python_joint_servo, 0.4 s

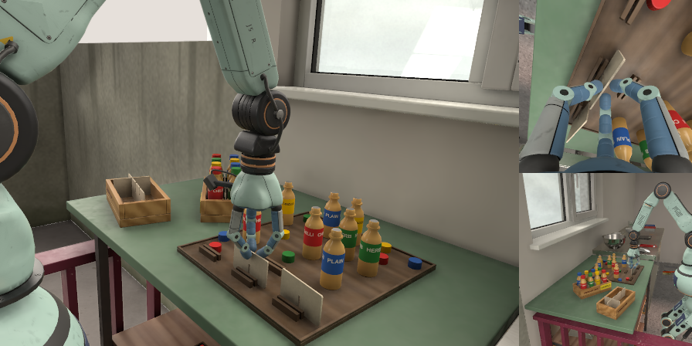R joints 5 23 125 2 23 0, 373 -35 65, 1 0 -100, 99 -13 1, 13, tips 0 -13 146, 14 8 147, -12 7 147. Torso joints 272. Base. Camera -105 -475 382, 71 65 -26, 68 -73 6
arm.servo_j([0.090, 0.403, 2.186, 0.041, 0.406, 0.002])
arm.gripper.move(0.013)
arm.move_thumb(0.000, -0.013, 0.146)
arm.move_index(0.014, 0.008, 0.147)
arm.move_middle(-0.012, 0.007, 0.147)
torso.move(0.272)
base.move(0.000, 0.000, 0.000)

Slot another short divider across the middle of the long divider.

arm.servo_j([0.090, 0.417, 2.184, 0.043, 0.393, 0.000])
arm.gripper.move(0.003)
arm.move_thumb(0.000, -0.011, 0.147)
arm.move_index(0.006, 0.004, 0.147)
arm.move_middle(-0.010, 0.006, 0.146)
